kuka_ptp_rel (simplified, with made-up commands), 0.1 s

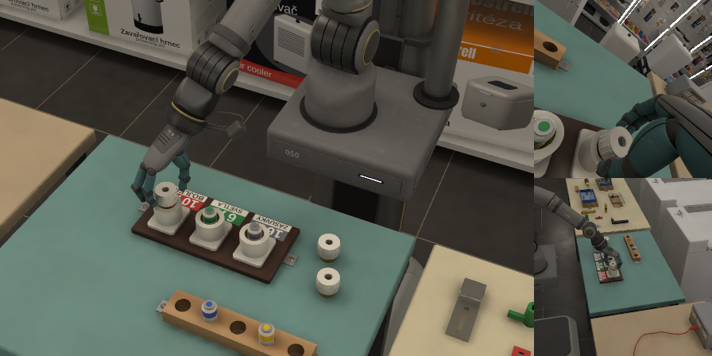R joints 6 3 -13 125 -18 16 25, 453 -141 925, 0 1 -100, 88 -48 -1, 43, tips 13 12 105, 18 66 106, 4 67 105. Torso joints 498. Base. Camera 1153 365 1775, -65 -31 -69, -43 90 0

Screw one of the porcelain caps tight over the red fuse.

PTP_REL {A1 3.60, A2 0.40, A3 2.04, A4 -0.48, A5 13.16, A6 1.47, A7 -17.91}
GRIP(43.0)
